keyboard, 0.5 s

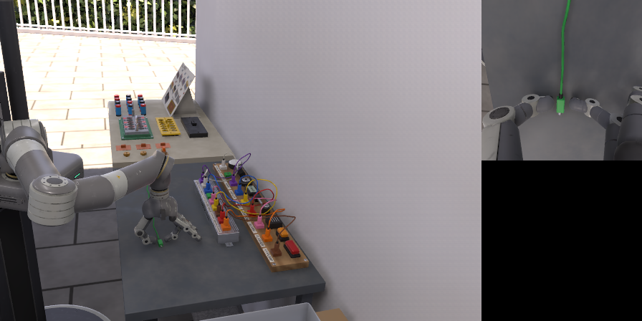R -224 854 1263, 0 100 0, 94 0 34, 24, tips 0 -25 158, 30 124 158, 0 23 160, -30 125 157. Base. Camera 863, 2 39 92, 100 -6 0

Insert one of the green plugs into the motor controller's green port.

> f8 x8 thumb 0 4 1 index 0 -1 0 middle 0 -5 0
